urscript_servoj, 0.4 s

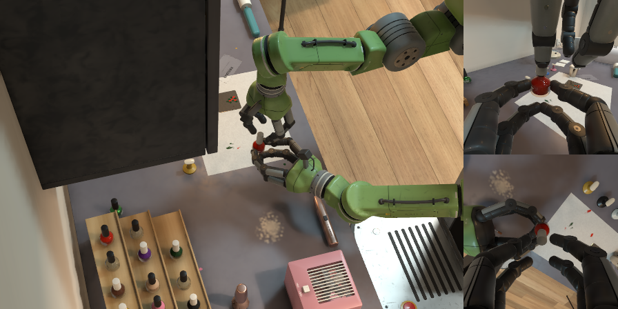R joints -8 -3 86 31 62 -151 123, 534 -134 922, 0 0 -100, 61 -79 0, 24, tips 18 -20 146, 18 20 146, -18 20 147, -18 -20 146. L joints -20 -35 78 35 101 -37 2, 544 -117 855, 59 -79 -17, -80 -60 0, 22, tips 18 18 146, 18 -20 146, -18 -5 145, -18 5 145. Torso joints 649. Camera 901 776 2319, -17 -52 -84, -96 27 3
servoj([-0.1409, -0.0474, 1.5005, 0.5351, 1.0881, -2.6300, 2.1403]) # right
rq_move(206) # right
set_thumb([0.018, -0.020, 0.146]) # right
set_index([0.018, 0.020, 0.146]) # right
set_middle([-0.018, 0.020, 0.147]) # right
set_ring([-0.018, -0.020, 0.146]) # right
servoj([-0.3568, -0.6148, 1.3631, 0.6060, 1.7613, -0.6468, 0.0304]) # left
rq_move(210) # left
set_thumb([0.018, 0.018, 0.146]) # left
set_index([0.018, -0.020, 0.146]) # left
set_middle([-0.018, -0.005, 0.145]) # left
set_ring([-0.018, 0.005, 0.145]) # left
set_torso([0.649])

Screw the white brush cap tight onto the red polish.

servoj([-0.1214, 0.0290, 1.4217, 0.5241, 1.0641, -2.6021, 1.1562]) # right
set_index([0.018, 0.020, 0.147]) # right
set_ring([-0.018, -0.019, 0.146]) # right
servoj([-0.3566, -0.6027, 1.3433, 0.6068, 1.7754, -0.6478, 0.0153]) # left
rq_move(240) # left
set_thumb([0.018, -0.001, 0.137]) # left
set_index([0.018, 0.008, 0.133]) # left
set_middle([-0.018, 0.021, 0.129]) # left
set_ring([-0.018, -0.021, 0.129]) # left
set_torso([0.654])
